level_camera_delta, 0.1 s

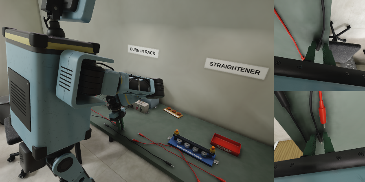R -65 627 812, 27 95 -17, 56 -1 83, 20. L -443 626 1041, -20 93 29, -82 0 -57, 19. Base. Camera 641, 3 40 92, 100 -7 0

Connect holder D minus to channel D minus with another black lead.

R500503500500500500480 L500502500500500500481 B500500500
